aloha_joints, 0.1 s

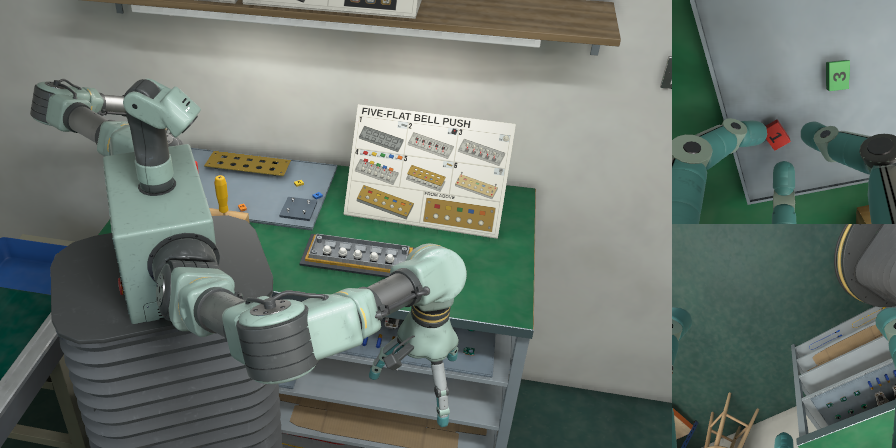R joints -17 118 19 109 -94 98 86, 383 -437 277, 0 0 -100, 0 100 0, 142, tips 0 -82 147, 71 41 147, -71 41 147. L joints 83 129 -108 105 -107 71 -53, 80 649 46, 12 -1 -99, 99 -12 12, 31, tips 0 23 147, 21 -12 147, -20 -12 147. Torso joints 354. Base. Camera -16 -1226 1254, 24 76 -60, 95 -30 0
[1.455, 2.255, -1.887, 1.829, -1.875, 1.239, -0.926, 0.22, 0.000, 0.023, 0.147, 0.021, -0.012, 0.147, -0.020, -0.012, 0.147, -0.303, 2.061, 0.335, 1.901, -1.646, 1.704, 1.505, 1.00, 0.000, -0.082, 0.147, 0.071, 0.041, 0.147, -0.071, 0.041, 0.147, 0.354, 0.000, 0.000, 0.000]

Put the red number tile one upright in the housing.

[1.455, 2.254, -1.887, 1.833, -1.878, 1.239, -0.919, 0.22, 0.000, 0.023, 0.147, 0.020, -0.012, 0.147, -0.020, -0.012, 0.147, -0.303, 2.061, 0.335, 1.901, -1.646, 1.704, 1.505, 1.00, 0.000, -0.082, 0.147, 0.071, 0.041, 0.147, -0.071, 0.041, 0.147, 0.354, 0.000, 0.000, -0.001]
